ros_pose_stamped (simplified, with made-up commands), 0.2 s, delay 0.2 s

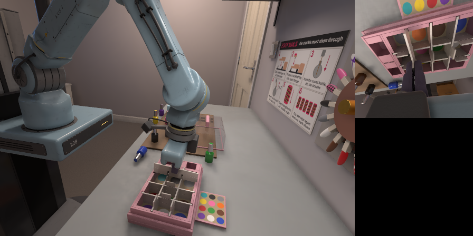R 552 -136 71, -6 0 -100, -6 -100 0, 2. Base. Camera 604 -494 342, -14 92 -36, 98 18 6
pose: {position: {x: 0.5520, y: -0.1360, z: 0.0709}, orientation: {x: 0.999, y: -0.031, z: -0.032, w: 0.000}}
gripper: {position: 0.0023}
base: {forward: 0.0000, left: 0.0000, turn_left: 0.000}

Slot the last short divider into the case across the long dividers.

pose: {position: {x: 0.5503, y: -0.1357, z: 0.0520}, orientation: {x: 0.999, y: -0.031, z: -0.011, w: 0.002}}
gripper: {position: 0.0000}
base: {forward: 0.0000, left: -0.0001, turn_left: 0.000}
